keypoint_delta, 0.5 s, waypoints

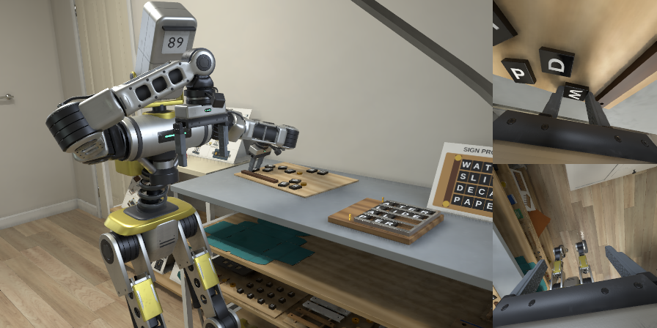R -105 212 944, 0 100 0, -70 0 -71, 110. L 19 494 1915, -30 91 28, -68 0 -73, 41. Base. Camera 519, -1 24 97, 100 4 0

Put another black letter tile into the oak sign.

R500500500 L506442496504501500490501491 B500500500
